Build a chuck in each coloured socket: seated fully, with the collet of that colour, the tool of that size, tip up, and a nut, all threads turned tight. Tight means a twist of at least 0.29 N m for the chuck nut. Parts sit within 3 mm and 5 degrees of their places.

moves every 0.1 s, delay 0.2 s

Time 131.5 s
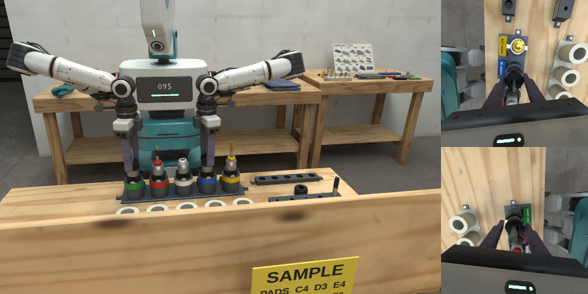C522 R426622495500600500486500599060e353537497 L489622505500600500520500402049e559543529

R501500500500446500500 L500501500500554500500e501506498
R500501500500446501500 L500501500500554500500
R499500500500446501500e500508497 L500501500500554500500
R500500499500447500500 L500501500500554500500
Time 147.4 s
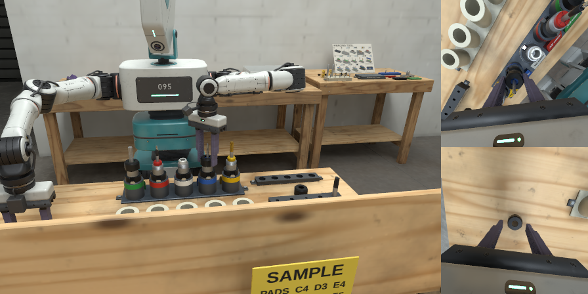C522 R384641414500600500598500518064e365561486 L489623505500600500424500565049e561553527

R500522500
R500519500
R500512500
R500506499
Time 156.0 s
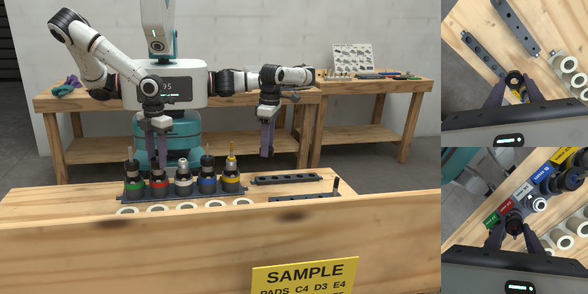C522 R447621498500600500563500422050e387510510 L536610507501600499468500405049e580557564

L462479502500482500500
L461486502500482500500
L466493502500484501500
L475498501500489501500e491488486
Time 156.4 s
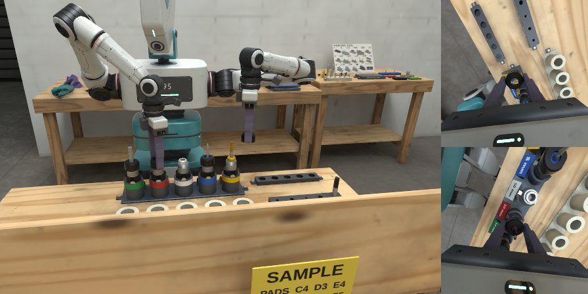C522 R447621498500600500549500413050e388509511 L519600508501600500496500400049e575549553

L486500501500494501500e495492494
L496500500
hold
hold
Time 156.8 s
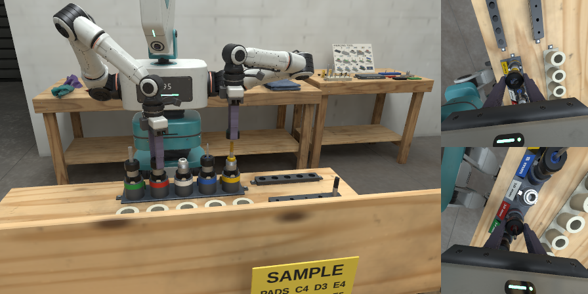C522 R447621498500600500549500413050e388509511 L510599509500600500511500401049e572546549

hold
hold
L501500499
hold
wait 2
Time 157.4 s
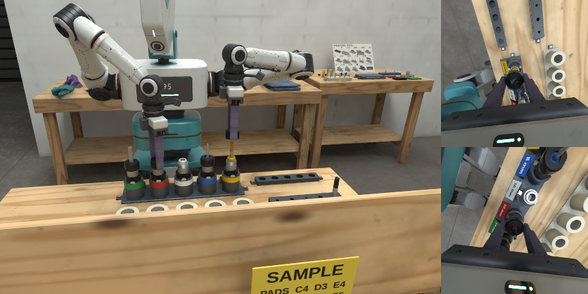C522 R447621498500600500549500413050e388509511 L510599509500600500510500401049e572546549

R501502501500500500510 L500507499
R501501501 L500514498
L500519499
L500523500
L500530500
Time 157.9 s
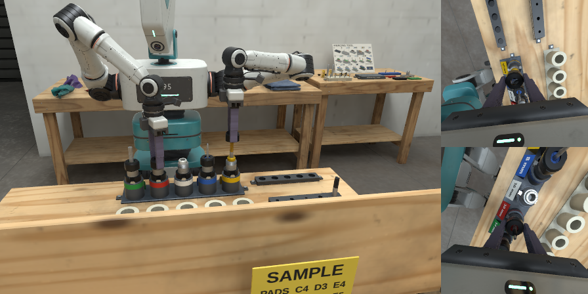C522 R447621498500600500549500413052e388509511 L510603508500600500510500401049e573548548

L500534500
L500529500
L500520500e501505500
L500513501e500501500
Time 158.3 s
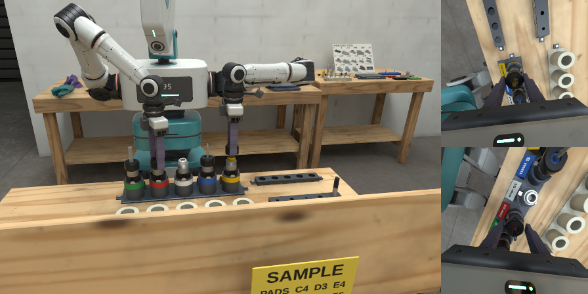C522 R447622498500600500549500413060e388509511 L510616508500600500510500401049e574554548

L500508500
L501505500
hold
R500500499
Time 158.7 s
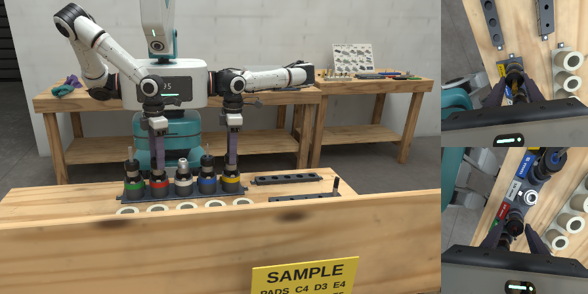C522 R447622498500600500549500413060e388509511 L510621508500600500510500401049e574554548

hold
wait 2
L501503499500523500500
L501503499500546500500
L501503499500554500500
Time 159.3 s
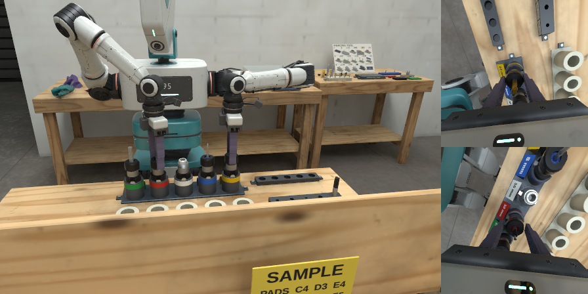C522 R447622498500600500549500413060e388509511 L510621508500600500506500400049e574554548

L501503499500555500500e500502500
L501503499500555500500
L501503499500555500500
L501503499500555500500
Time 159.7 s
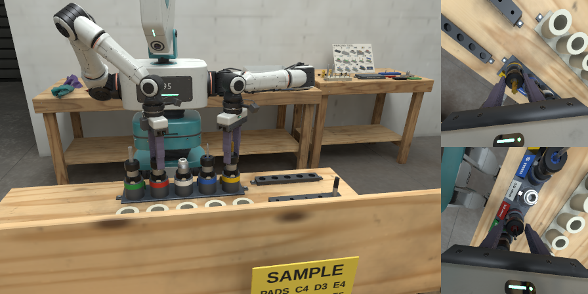C522 R447622498500600500549500413060e388509511 L510621508500600500432500427049e574556547

L501503499500555500500e501502500
L501503499500555500500
L501503499500555500500
L501503499500555500500e501504500
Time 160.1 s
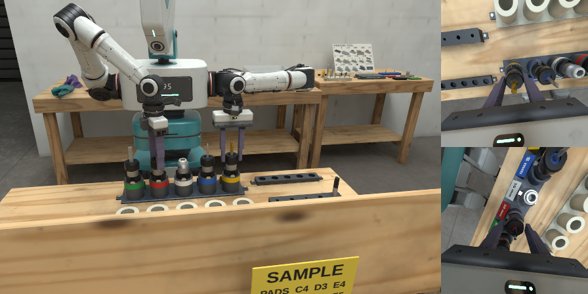C522 R447621498500600500549500413060e388509511 L510621508500600500400500501049e574557547

L501503499500552500500
L501503499500533500500
hold
hold
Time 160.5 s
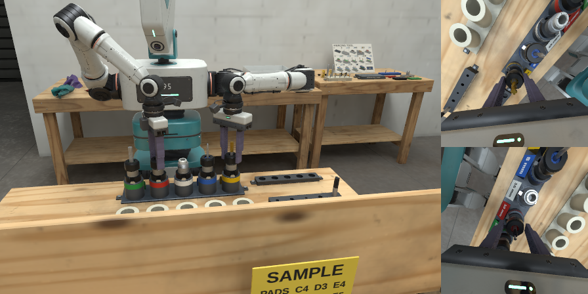C522 R447622498500600500549500413060e388509511 L510621508500600500429500570049e574558546

hold
R501500500500478500500 L501502499500500500510
R501500500500455500500 L501501499
R500501499500447500500 L501500499
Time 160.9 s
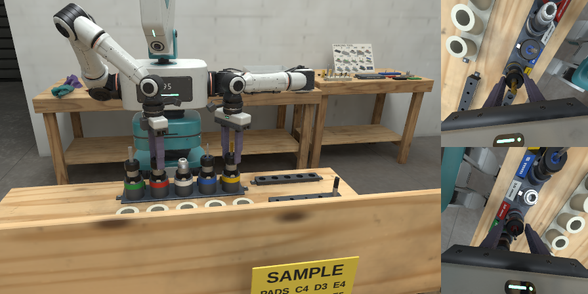C522 R447621498500600500553500415060e387510509 L510621508500600500432500573049e574558546

R500501499500446500500
R500500500500446500500
R500500500500447500500 L501500500500497500500
R500500500500447500500 L500500500500478500500
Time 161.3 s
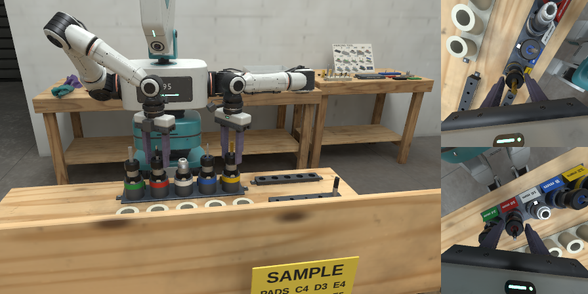C522 R447622498500600500598500479060e381518502 L510621508500600500432500573059e574558547

R500500500500446500500 L500500500500457500500e501496502
R500501500500446501500 L500500500500448500500
R500501500500447501500e496514491 L500500500500446500500
R500500500500447500500 L500500500500446500500
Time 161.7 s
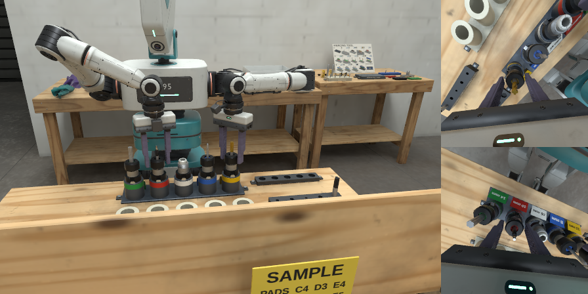C522 R447621498500600500582500558060e377526496 L510621508500600500407500537059e574557547

R500500500500446500500 L500500500500446500500e500496501
R500500500500446500500 L500500501500446500500
R500500500500447500500e496513494 L500500501500447500500
R500501500500447500500 L500500500500447500500e500496501
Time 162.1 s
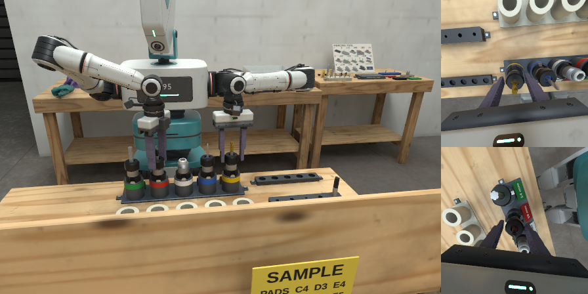C522 R447621498500600500513500599060e375533492 L510621508500600500410500457059e574556547

R500501500500446500500 L500500500500446500500
R500500500500446501500 L499500500500446500500
R500500500500446501500e499511496 L500500500500446500500e500496501
R500500500500446500500 L500500500500446500500
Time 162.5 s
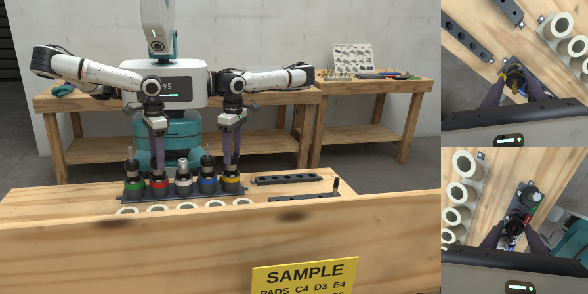C522 R447622498500600500437500577060e374538490 L510621508500600500470500405059e574555547

R500500500500447500500 L500500500500446500500
R500500500500447501500e500510496 L500500499499447500500e500495502
R500500500500446501500 L500500500499447500500
R500500500500446500500 L500500501500446500500
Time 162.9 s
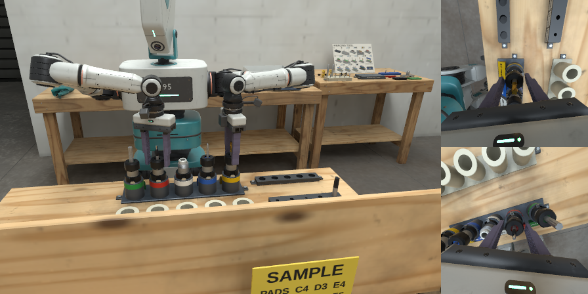C522 R447622498500600500400500507060e373543488 L510621508500600500550500413059e574553548

R500501500500446500500e499509497 L500500500500446500500
R500500500500446500500 L500500499500446500500
R500500501500447501500 L500500500500446500500e499495501
R500500500500447501500 L500501500500446500500
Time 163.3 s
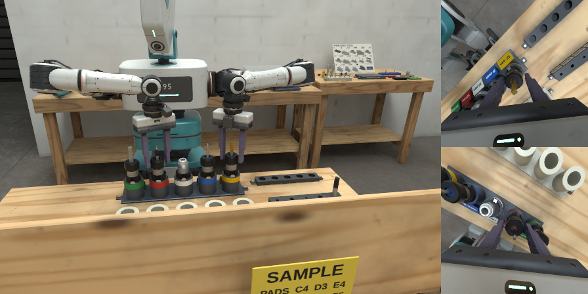C522 R447622498500600500428500431060e373548486 L510621508500600500597500477059e574552548

R500500500500450500460e499507498 L500500500500447500500
R500500500500469500460 L500500500500447500500
R500501500500489500460 L500500500500446500500
R500500500500498500460 L500500500500446500500e499496501
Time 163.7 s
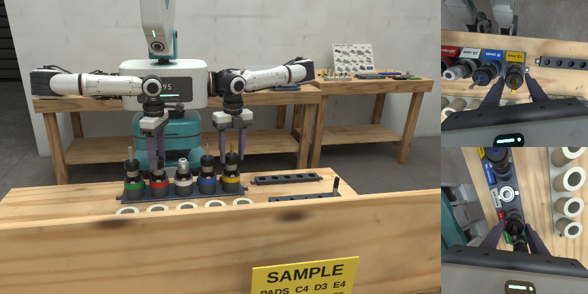C522 R447621498500600500494500400060e373551486 L510621508500600500583500556059e573550548

R500500500500500500490 L500500500500446500500
R500500500500501500490 L500500500500446500500e499493502
R500500500500501500490 L500500500500450500500
L500500500500469500500
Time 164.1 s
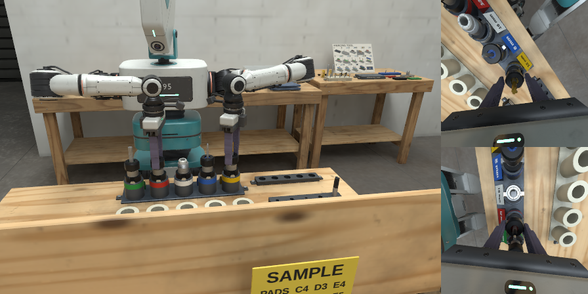C522 R447621498500600500498500400050e373551486 L510621508500600500515500599059e573548549

hold
hold
hold
L500500500500500500500
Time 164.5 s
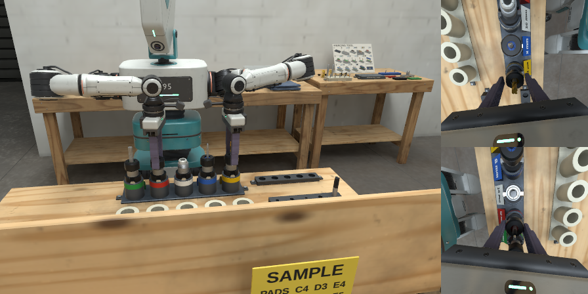C522 R447621498500600500498500400050e373551486 L510621508500600500478500598059e573547549

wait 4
L500500501
hold
hold
hold
R500500500500523500500 L500500500500500500460
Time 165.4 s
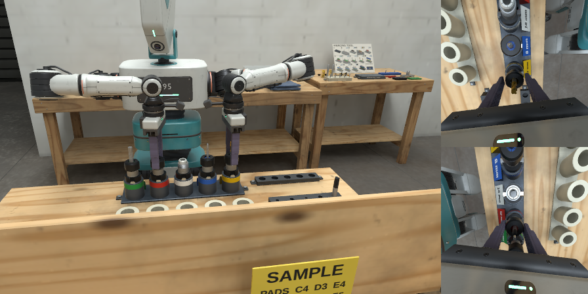C522 R447621498500600500498500400050e373551486 L510621508500600500478500597059e573548549

R500500500500545500500e500491502 L500500500500500500460
R500500500500553500500 L500500500500500500460
R500500500500554500500
R500500500500554500500e500490503
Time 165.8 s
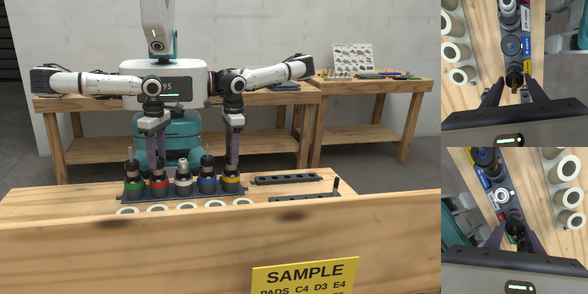C522 R447622498500600500446500416050e373548486 L510621508500600500478500597059e573547549

R500500500500554500500 L500500500500504500460
R500500500500554500500 L500500500500523500490
R500500500500554500500e501488504 L500500500500543500490
R500500500499554500500 L499500500500552500490
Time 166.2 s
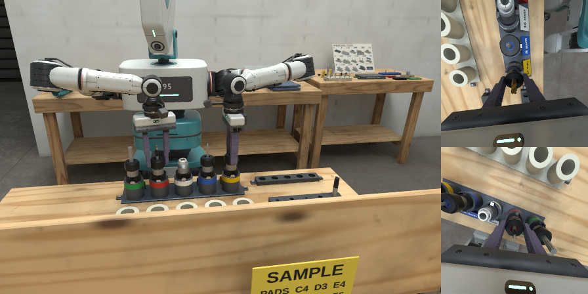C522 R447622498500600500402500482050e373545487 L510621508500600500493500600049e573548549

R500500500499553500500 L500500500500554500500
R500500500500553500500 L500500501500554500500e499501499
R500500500500554500500 L500500501500554500500
R500500500500554500500e502486506 L500500501500554500500
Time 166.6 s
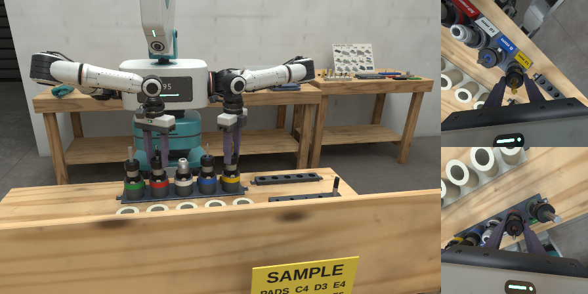C522 R447622498500600500420500560050e374540489 L510621508500600500567500574049e573550549

R500500500500554500500 L500500501500554500500
R500500500499554500500 L500500501500554500500
R500500500499554500500 L501500501500554500500e500502500
R500500500499554500500 L501500501500554500500
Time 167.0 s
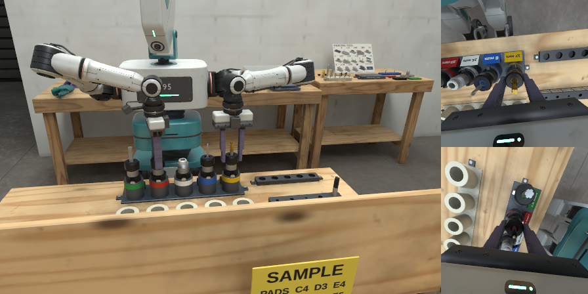C522 R447622498500600500489500599050e375534492 L510621508500600500600500501049e574552548

R500500500499554500500e504483509 L501500501500553500500
R500500500499553500500 L501500501500554500500
R500500500499553500500 L501500501500554500500e500502500
R500500500499554500500 L502500500500554500500
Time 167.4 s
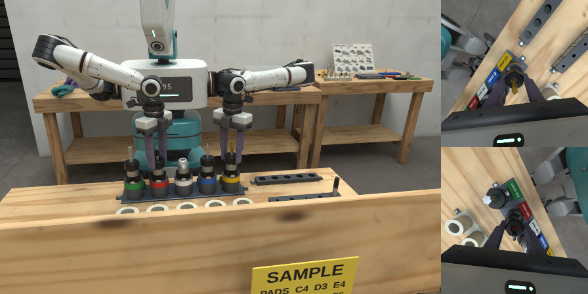C522 R447622498500600500566500576050e377528495 L510621508500600500569500428049e574553548

R500500500499554500500e508481512 L502500500500554499500
R500500500500554500500 L502500500500554499500
R500500500500554500500 L502500500500554500500
R500500500500554500500 L502500500500553500500e500503500
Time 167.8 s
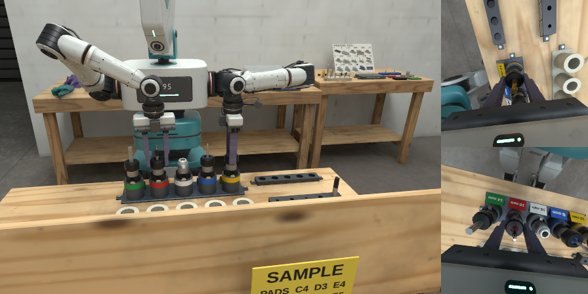C522 R447622498500600500600500503050e380520500 L510621508500600500494500400049e574555548

R500500500500554500500 L502500500500553499500
R500500500500553500500e515481518 L502500499500554499500
R500500500500550500500 L502500499500554500500
R500500500500531500500 L501500499500554500500e501502500
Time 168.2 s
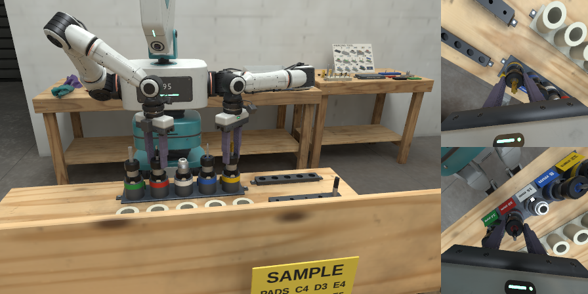C522 R447622498500600500570500429050e385513507 L510622509500600500423500436049e574556547

R500500500500510500500 L501500499500554499500
L501500499500554499500
L501500499500554500500e500500500
R500500500500500500500 L500500499499553500500
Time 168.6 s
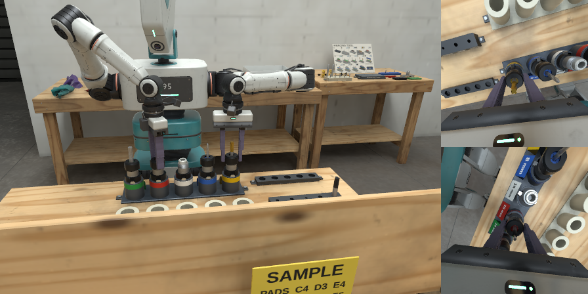C522 R447622498500600500548500412050e387510509 L510622509500600501401500514049e574558547

L500500499500550500500
L500500499500531500500
L500500499500511500500
hold
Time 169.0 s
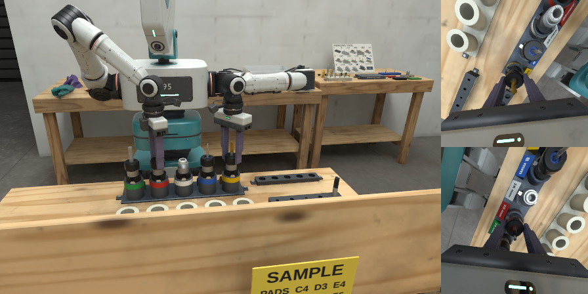C522 R447622498500600500548500412050e387510509 L510622509500600500429500571049e574558547

hold
R500500500500500500510 L500500499500499500510
hold
hold
hold
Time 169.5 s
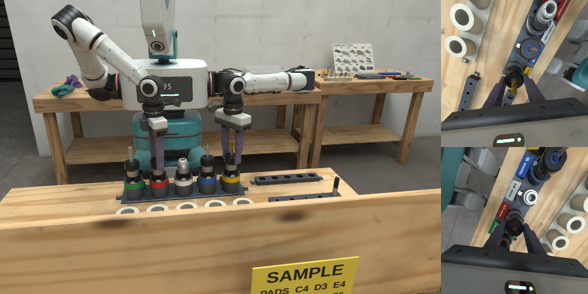C522 R447622498500600500548500412057e387510509 L510622509500600500432500573049e574558547

hold
L500500500500500500500
hold
hold
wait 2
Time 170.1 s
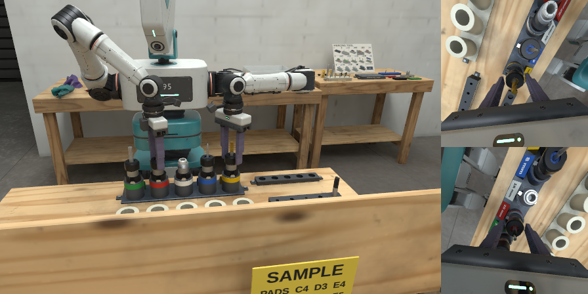C522 R447622498500600500548500412060e387510509 L510622508500600500432500573059e574558547

R500500500500496500500 L500500500500496500500
R500500500500477500500 L500500500500477500500
R500500500500457500500 L500500500500457500500e500496501
R500500500500448500500 L499500500500448500500
R500501500500447500500 L500500500500446500500
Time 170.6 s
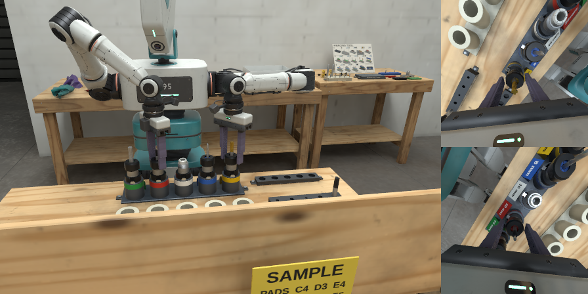C522 R447622498500600500575500434060e384513506 L510622508500600500411500546059e574558547

R500501500500447500500 L500500500500446500500e500496501
R500500500500446500500 L500500500500447500500
R500500500499446500500 L500500500500447500500
R500500500499447500500 L500500500500446500500
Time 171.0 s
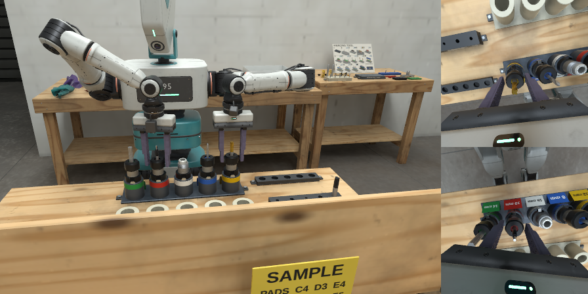C522 R447622498500600501600500510060e379521499 L510622508500600500406500467059e574556547

R500500500500447500500 L500500500500446500500e501496502
R500500500500446501500e495514492 L500500500500446500500
R500500500500446501500 L500500500500446500500
R500500500500446500500 L500500501500446500500
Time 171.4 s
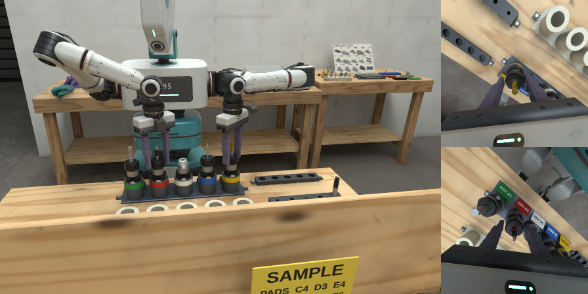C522 R447622498500600500561500580060e376528495 L510622508500600500461500408059e574555547

R500500500500447500500e495513493 L500500500500446500500e500495502
R500500500500447500500 L500500500500447500500
R500500500500446500500 L500500500500447500500
R500501500500446501500e498512495 L500500500500446500500e501496501
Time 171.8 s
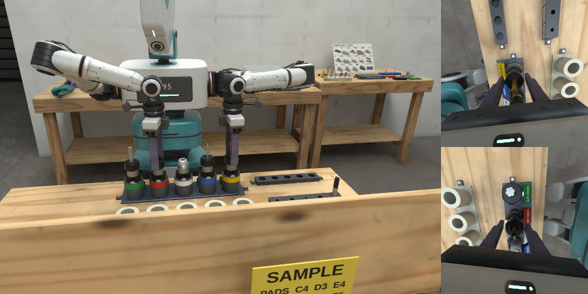C522 R447622498500600499483501599060e374535491 L510622508500600500540500408059e574554548

R500500500500446501500 L500500500499446500500
R500500501500446500500 L500500500499446500500
R500500500500447500500e498511496 L500500500500446500500e499495501
R500500500500447501500 L500500500500447500500
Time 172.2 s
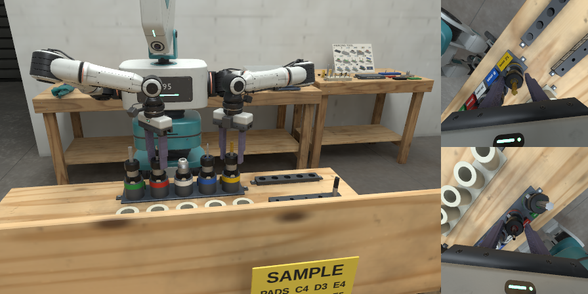C522 R447622498500600500416501554060e373541489 L510622508500600500595500468059e574553548

R500500500500446501500 L500500500500447500500
R500501500500446500500e499509497 L500500500500446500500
R500500500500447500500 L500500500500446500500
R500500500500447500500 L500500500500446500500e499494501
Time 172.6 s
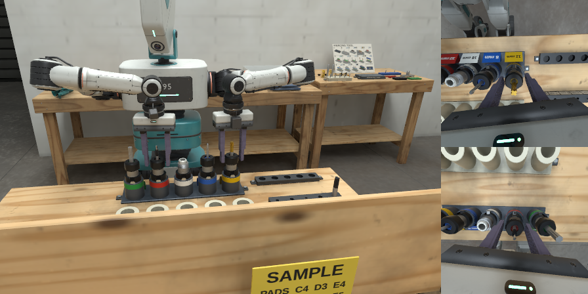C522 R447622498500600500403500476060e373545487 L510622508500600500588500547059e574551548

R500500500500446501500 L500500500500446500500
R500500500500446501500 L499499500500447500500
R500500500500446500500e499509498 L500500500500447500500
R500500500500450500500 L500500500500450500500
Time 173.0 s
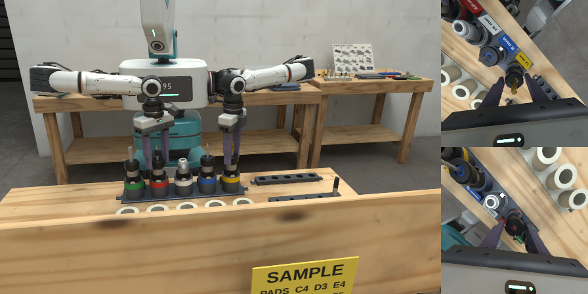C522 R447622498500600500452500412060e373550486 L510622508500600500526500597059e573549549

R500500500500469500500 L500500500500469500500e499495501
L500500500500489500500
R500500500500499500500
R500500500500500500460 L500500500500500500460
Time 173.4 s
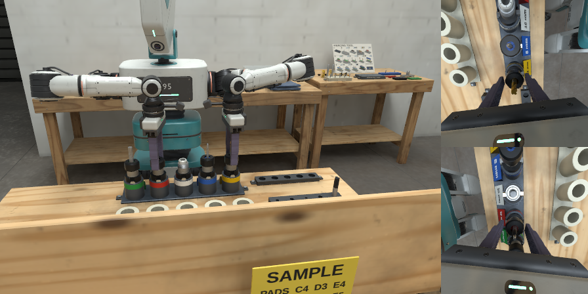C522 R447622498500600500498500400060e373552485 L510622508500600500477500597059e573547549

R500500500500500500460 L500500500500501500460
R500500500500500500460 L500500500500501500460
R500500500500500500460 L500500500500500500460
R500500500500500500490 L500500500500500500490
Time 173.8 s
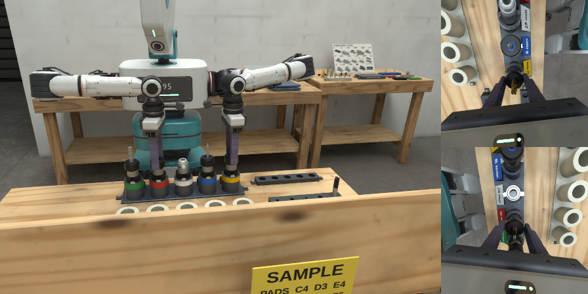C522 R447622498500600500498500400050e373552485 L510622508500600500478500598049e573548549

R500500500500500500490 L500500500500500500490
R500500500500500500490 L500500500500500500490
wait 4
R500500500500523500500 L500500500500523500500
R500500500500546500500e500491502 L500500500500546500500
R500500500500553500500 L500500500500553500500
R500500500500554500500 L500500500500553500500
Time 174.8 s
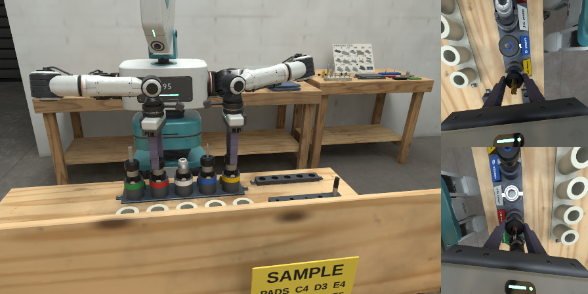C522 R447622498500600500474500403050e373550486 L510622508500600500502500600049e573549549

R500500500500554500500e501489503 L500500500500554500500e500502500
R500500500500554500500 L500500501500554500500
R500500500500554500500 L500500501500554500500
R500500500500554500500e500490503 L500500501500554500500
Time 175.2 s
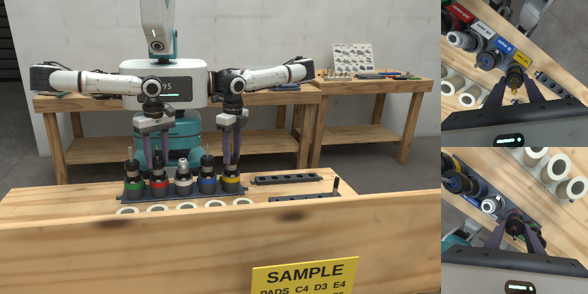C522 R447622498500600500412500453050e373546487 L510622508500600500574500567049e573550549

R500500500500554500500 L500500501500554500500
R500500500500554500500e502488504 L501500501500554500500e500503500
R500500500500554500500 L501500501500554500500
R500500500500554500500 L501500501500554499500
